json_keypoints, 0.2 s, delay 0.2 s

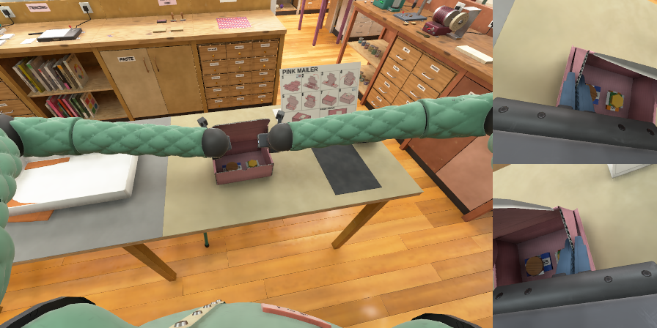R 748 -58 157, 66 15 -74, 17 -98 -5, 2. L 700 149 161, 63 17 -76, 30 -95 3, 2. Base. Head 2 50. Camera 141 3 752, 64 3 -77, 4 -100 0
{"right": {"points": [668.9, -75.3, 246.0, 745.7, -46.7, 157.7, 749.5, -68.6, 156.6]}, "left": {"points": [625.0, 129.1, 252.9, 703.4, 138.5, 161.8, 696.8, 159.8, 161.0]}, "base": [0.0, 0.0, 0.000], "head": [0.039, 0.873]}

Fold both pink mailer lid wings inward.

{"right": {"points": [632.3, -89.7, 186.3, 729.9, -55.8, 124.5, 734.4, -75.3, 124.1]}, "left": {"points": [585.0, 124.7, 195.7, 685.1, 138.8, 130.3, 680.2, 158.2, 130.0]}}
